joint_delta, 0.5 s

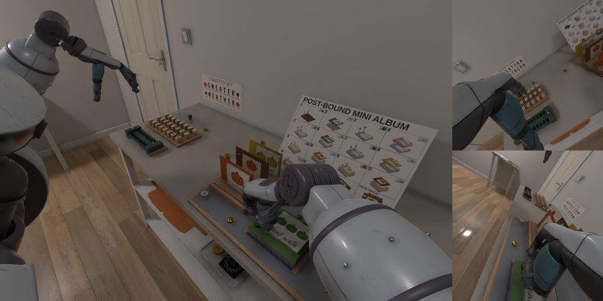R joints 123 60 -86 124 99 -53 -18, 602 -105 845, 1 4 -100, 21 98 4, 9, tips 24 37 133, 26 79 136, 9 54 93. L joints 10 77 71 125 89 -98 23, 490 526 1083, 0 0 -100, -100 0 0, 119, tips 21 14 152, 30 -130 154, 6 -130 154. Torso joints 267. Base. Camera 279 -374 1353, 53 65 -55, 76 -65 -3

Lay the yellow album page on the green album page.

R520500512500522482505499t500500500i500501501m500501500 B500500500
